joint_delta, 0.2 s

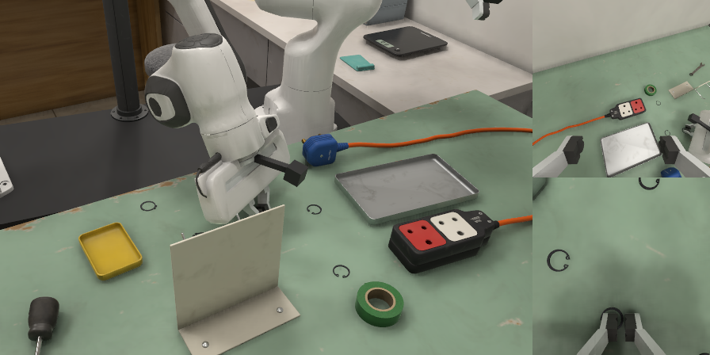R joints -85 -31 150 132 43 1 -8, 384 115 835, 35 23 -91, 58 -81 2, 7. L joints 33 -66 -53 160 -41 32 -183, 461 440 1153, 68 -28 -67, -31 -95 8, 80. Camera 948 -140 1362, -73 34 -60, 39 92 5

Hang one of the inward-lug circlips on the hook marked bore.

R518502496510503496509501
